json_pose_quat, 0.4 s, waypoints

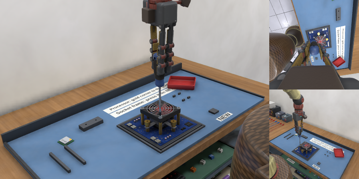R 423 162 257, 1 1 -100, 100 5 1, 31. Camera -304 622 596, 80 -41 -43, -48 -88 -4
{"arm": {"position": [0.423, 0.162, 0.257], "rotation": [0.001, 0.689, 0.725, 0.005], "gripper": 0.031}}

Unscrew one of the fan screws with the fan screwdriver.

{"arm": {"position": [0.422, 0.163, 0.255], "rotation": [0.001, 0.316, 0.949, 0.004], "gripper": 0.022}}
